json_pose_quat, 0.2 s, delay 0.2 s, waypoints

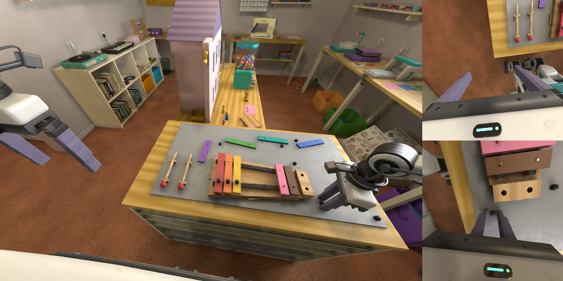R 384 -360 21, 0 0 -100, 96 -27 0, 30. L 293 373 259, 0 0 -100, 0 -100 0, 128. Base. Head 8 47. Camera 149 11 534, 68 9 -73, 13 -99 0
{"right": {"position": [0.384, -0.360, 0.021], "rotation": [0.001, 0.795, 0.606, -0.001], "gripper": 0.030}, "left": {"position": [0.293, 0.373, 0.259], "rotation": [0.000, 1.000, 0.000, 0.000], "gripper": 0.128}, "base": [0.000, 0.000, 0.000], "head": [0.133, 0.813]}

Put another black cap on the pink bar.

{"right": {"rotation": [0.003, 0.800, 0.600, 0.001], "gripper": 0.000}}
